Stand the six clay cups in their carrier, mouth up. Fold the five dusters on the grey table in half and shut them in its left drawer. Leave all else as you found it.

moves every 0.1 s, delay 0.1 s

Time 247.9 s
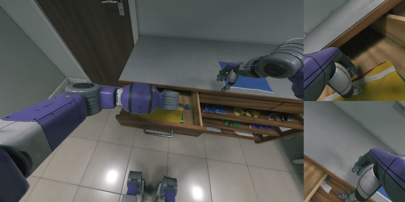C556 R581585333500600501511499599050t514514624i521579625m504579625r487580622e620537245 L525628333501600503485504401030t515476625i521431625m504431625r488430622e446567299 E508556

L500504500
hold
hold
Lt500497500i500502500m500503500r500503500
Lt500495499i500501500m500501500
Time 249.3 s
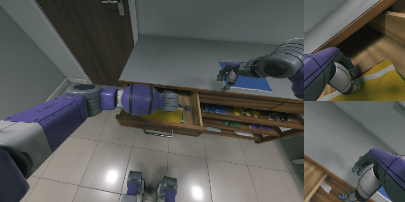C556 R581585333500600501511499599050t514514624i521579625m504579625r487580622e620537245 L525629333501600503485504401011t516463623i521438625m504437625r488436622e446568298 E508556

Lt501489497i500507498m500503499
Lt500498500i500505500m500504500r500503500
Lt499500502i500502501r500505500
Lt499502502i500502501m500504500r500505500
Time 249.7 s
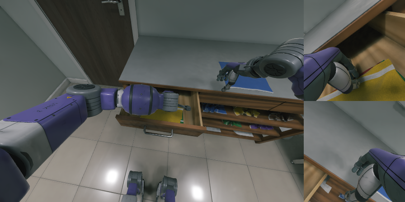C556 R581585333500600501511499599050t514514624i521579625m504579625r487580622e620537245 L525629333501600503485504401004t516460622i521442624m504441625r488439622e446568298 E508556

Lt500498501i500505500m500505500r500505500
Lt500495500i500506500m500505500r500505500
Lt500495500i500506500m500505500r500505500
Lt500494500i500506499m500505500r500505500
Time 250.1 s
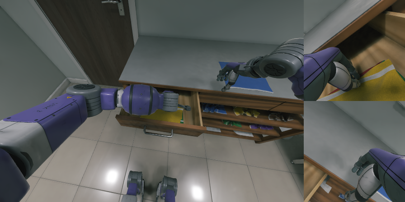C556 R581585333500600501511499599050t514514624i521579625m504579625r487580622e620537245 L525629333501600503485504401000t515461625i521446626m504446625r488446622e446568298 E508556

Lt500493499i500507498m500506500r500505500
Li500505498m500502499
Lt501482493i499511496m500505497
Lt503471487i498517493m501507496
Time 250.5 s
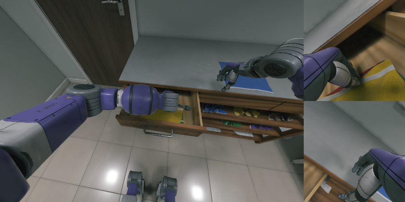C556 R581585333500600501511499599050t514514624i521579625m504579625r487580622e620537245 L525629333501600503485504401000t515459626i521449626m504451626r487452622e446568298 E508556

Lt505466482i497521490m501509495
Lt505468483
hold
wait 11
L500496500
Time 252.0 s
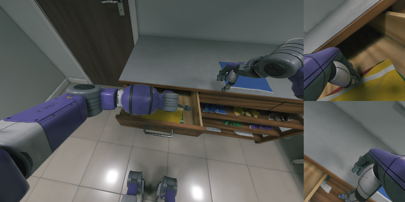C556 R581585333500600501511499599050t514514624i521579625m504579625r487580622e620537245 L525629333501600503485504401000t513454624i522450625m504451625r488453622e446568298 E508556

L500491499
L501489499
L501489499e500493505
L501489499
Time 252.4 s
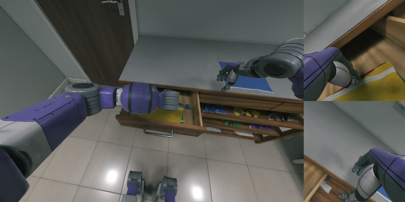C556 R581585333500600501511499599050t514514624i521579625m504579625r487580622e620537245 L525626332501600504486504401000t513454624i522450625m504451625r488453622e446567299 E508556

L500489499
hold
L500498500t502503501i499499500m500499500r500496500
Lt501504500i500498500m499498500
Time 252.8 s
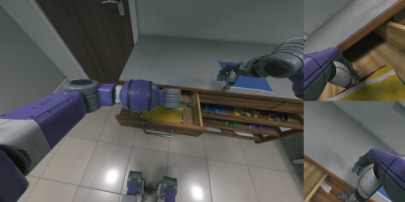C556 R581584333500600501511499599050t514514624i521579625m504579625r487580622e620537245 L525622332501600504485504401000t514454624i522450626m504451625r488453622e446565300 E508556

Lt501501499i500501499m499499500r500497500
hold
Lt500496499i500503499m500501500
L502500499
L507499497t501500500i500499500m500498500r500497500
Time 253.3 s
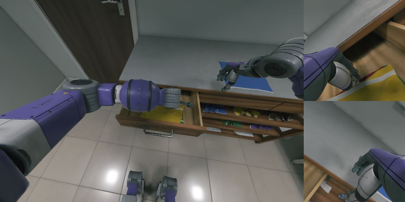C556 R581584333500600501511499599050t514514624i521579625m504579625r487580622e620537245 L525622332501600503486504401000t514457624i522448625m503449625r488449622e446565300 E508556

L512498495t501504500i500497500m500497500r500496500
L514498495499500500500t500511500i500491500m500491500r500490500
L515498495t500505500i500497500m501496500r500497500
L514499495t500507500i499493500m501493500r500494500
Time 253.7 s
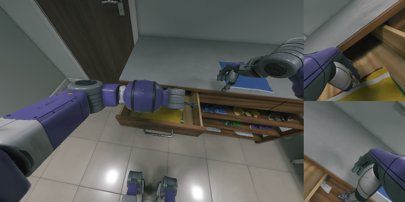C556 R581584333500600501511499599050t514514624i521579625m504579625r487580622e620537245 L529621330501600503485503401001t514461624i523445625m503445625r488444622e450565300 E508556

L515498494t501503501i498497500m501496500r500497500
L514498494t501508501i499492500m500491500r500492500
L514498494t501503500i500497500m500497500r500497500e514497500
L514498495499500500500t500507500i500493500m500493500r500493500
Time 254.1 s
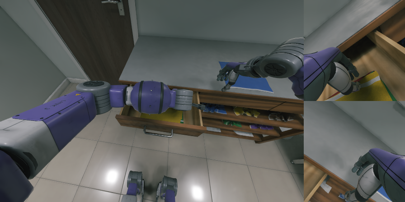C556 R581584333500600501511499599050t514514624i521579625m504579625r487580622e620537245 L535621328501600503485503401015t515468625i521438626m504438625r487437622e455566300 E508556

L512498496t500511500i500490500m500490500r500490500
L507499497t500512500i500488500m500488500r500490500
L502500499r500492500
Lt500504500
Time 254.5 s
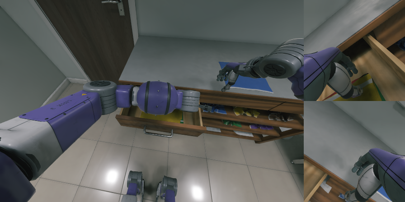C556 R581585333500600501511499599050t514514624i521579625m504579625r487580622e620537245 L540620326500600502486502401037t515479625i521427626m504427625r487427622e460565300 E508556

hold
L500501499t500502500i500499500m500499500r500499500
L499503495t500501500r500499500
L498505492t500501500i500499500m500499500r500499500
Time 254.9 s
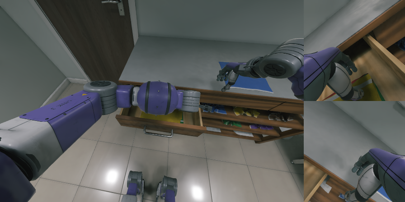C556 R581585333500600501511499599050t514514624i521579625m504579625r487580622e620537245 L540620326501600502486502401045t515483625i521423626m504423625r487423622e460565300 E508556

L497507492501500500500t500501500r500499500
L498507493t500501500i500499500m500499500r500499500
L498507494t500501500r500499500
L499507495t500501500i500498500m500499500r500498500
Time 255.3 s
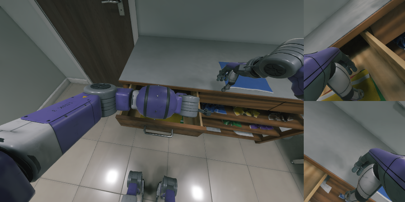C556 R581585333500600501511499599050t514514624i521579625m504579625r487580622e620537245 L539623323501600503486503401047t515484625i521422626m504422625r487422622e459568298 E508556

L499507496501500500500t500501500r500499500
L500507497
L500507499
L500507500
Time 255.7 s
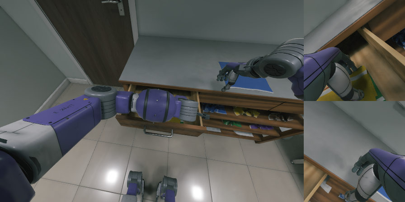C556 R581585333500600501511499599050t514514624i521579625m504579625r487580622e620537245 L539626321501600504485504401050t515485625i521420626m504421625r487420622e459569297 E508556

L500507500
L500507500
L500507500
L500506500
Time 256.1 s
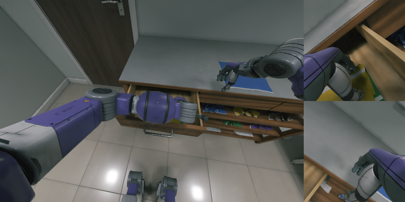C556 R581585333500600501511499599050t514514624i521579625m504579625r487580622e620537245 L539629321501600503486503401050t515485625i521420626m504421625r487420622e459571296 E508556

L500504500
hold
hold
L500501500
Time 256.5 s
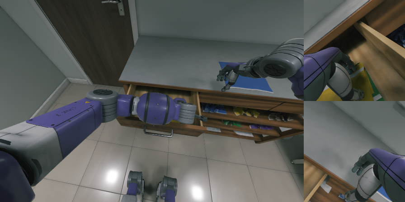C556 R581585333500600501511499599050t514514624i521579625m504579625r487580622e620537245 L539631321501600504486504401050t515485625i521420626m504421625r487420622e460571296 E508556

L500503500
L500504500
L500503500e501498502
L500502500
